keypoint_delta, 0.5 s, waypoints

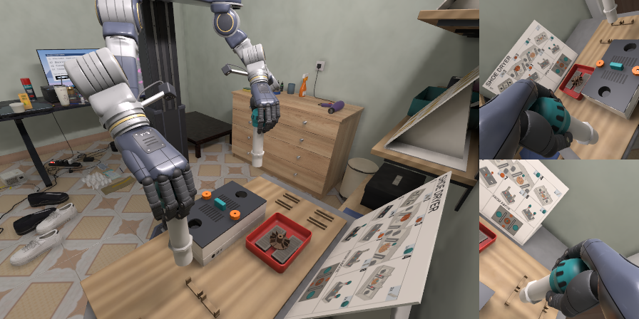R -103 264 313, 7 100 -2, 80 -7 -60, 28, tips 15 24 124, 22 66 126, 4 68 126, -12 61 122, -28 62 109. L 72 267 707, 1 100 -5, -30 5 95, 28, tips 15 -24 124, 21 -67 126, 4 -66 125, -12 -61 121, -28 -62 109. Base. Camera 529, 2 48 88, 100 -4 0

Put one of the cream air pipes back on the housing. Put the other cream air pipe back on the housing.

R474503624529499477513495511t501521494i499487496m500492497r500501500l500500500 L451503418511500462494495489t502478494i499515496m500507498r500500500l500500500 B500500500
